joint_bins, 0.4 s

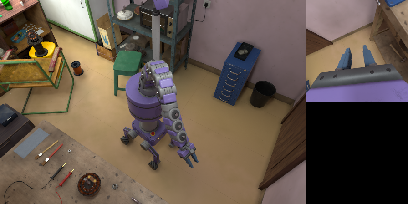R joints 33 13 -1 25 -108 -7 -90, 639 -277 381, 65 -4 -76, -8 -100 -2, 35. Torso joints 72. Base. Camera 811 -801 1653, -41 44 -80, 74 67 -1

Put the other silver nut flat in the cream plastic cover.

128 128 128 128 128 128 128 96 128 47 94 80
